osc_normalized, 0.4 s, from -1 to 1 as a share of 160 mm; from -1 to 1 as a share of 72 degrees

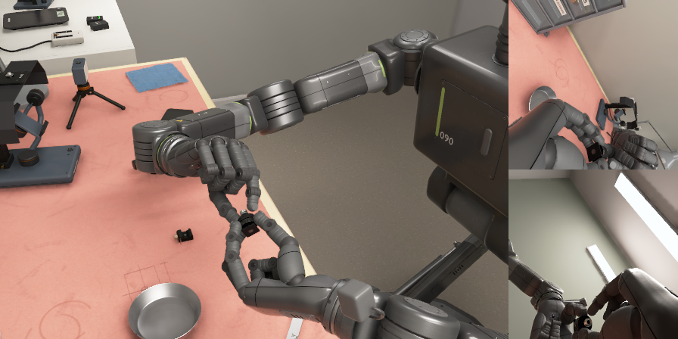R 590 102 222, 7 95 -30, -51 29 81, 8, tips 15 30 125, 15 63 125, 6 44 74, -10 40 66, -22 39 59. L 594 129 214, -8 -97 23, -84 19 51, 14, tips 15 -30 124, 24 -59 125, 7 -60 124, -10 -43 56, -22 -42 51. Camera 771 526 616, -34 -74 -58, -91 42 0

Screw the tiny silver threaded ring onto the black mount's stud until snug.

[0.005, -0.003, -0.003, 0.000, 0.000, 0.000, 0.93, 0.000, 0.031, 0.000, 0.001, -0.017, 0.000, 0.000, 0.000, 0.000, 0.000, 0.000, 0.000, 0.000, 0.000, 0.000, 0.000, 0.000, 0.000, 0.000, 0.000, 0.000, 1.00, 0.000, 0.000, 0.000, 0.000, 0.000, 0.000, 0.000, 0.000, 0.000, 0.000, 0.000, 0.000, 0.000, 0.000, 0.000]
